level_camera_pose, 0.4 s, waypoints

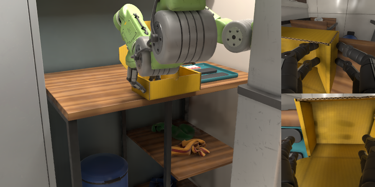R 132 287 1228, 3 99 10, -88 7 -47, 126, tips 19 -73 147, 18 75 146, -18 74 147, -18 -74 147. L 17 337 1109, 23 95 21, -85 30 -43, 33, tips 19 23 146, 18 -26 147, -18 -24 147, -18 23 147. Base. Camera 1183, 0 32 95, 100 1 0
R533572557503599510412507453126t500500500i500500500m500500500r500500500 L504584527523595521415530457033t500500500i500500500m500500500r500500500 B500500500

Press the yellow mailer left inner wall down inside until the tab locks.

R521579554491600503413493452126 L504585527521596519414527456022t500496499i500509497m500506498r500494498 B499499500
